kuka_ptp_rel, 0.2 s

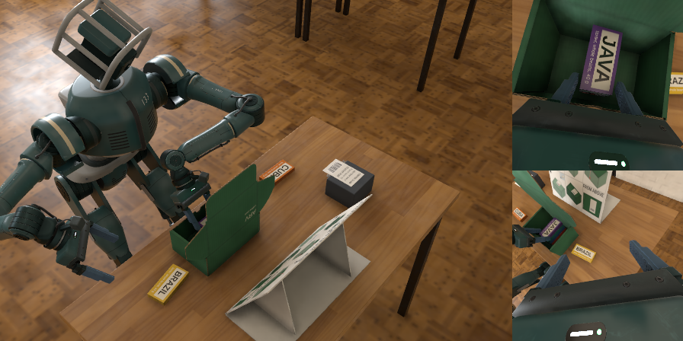R joints 67 74 -33 94 -72 83 -26, 492 -365 279, 50 53 -68, 74 -67 2, 110. L joints 90 14 -97 115 -128 93 103, 438 -11 72, 59 1 -80, 1 -100 -1, 68. Torso joints 259. Base. Camera 1270 -723 1331, -48 54 -70, 75 66 0

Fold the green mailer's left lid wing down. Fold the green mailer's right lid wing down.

R: PTP_REL {A1 0.68, A2 -1.64, A3 -0.60, A4 0.34, A5 -0.91, A6 1.03, A7 -0.50}
R: GRIP(70.0)
L: PTP_REL {A1 1.09, A2 1.04, A3 1.55, A4 0.61, A5 2.01, A6 -0.76, A7 -2.66}
